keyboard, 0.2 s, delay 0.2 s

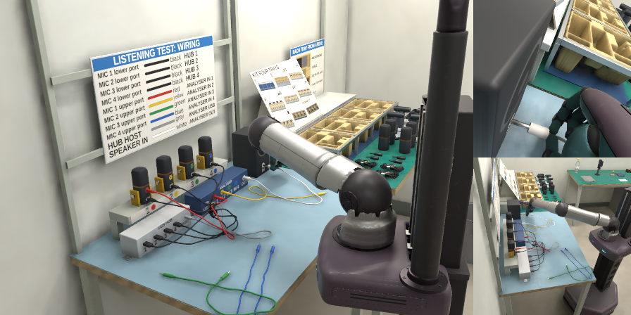R 124 702 1708, -19 97 15, 64 1 77, 0, tips 17 37 106, 19 52 108, 7 45 62, -10 43 55, -22 42 50. Base. Camera 729, -2 35 94, 100 4 0

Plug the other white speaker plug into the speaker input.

> q1
